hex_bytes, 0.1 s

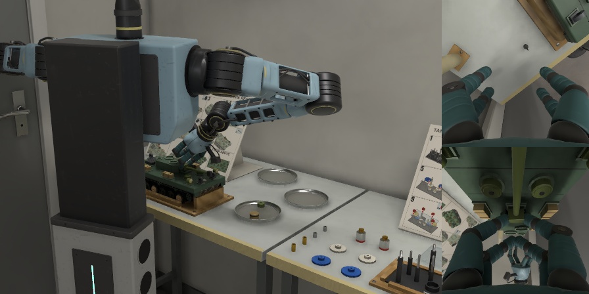R -117 548 1600, -52 73 44, -64 0 -76, 15, tips 18 -14 130, 19 17 131, -19 5 126, -19 -5 126. L -362 539 1779, -1 100 0, 6 0 -100, 69, tips 19 43 131, 19 -43 131, -19 -43 131, -19 43 131. Base. Camera 1449, 0 30 95, 100 0 0

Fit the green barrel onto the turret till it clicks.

81F800818800800800FEE8008008008008008008008008008008008008038057FD8008008005F8800800800800800800800800800800800800800800800
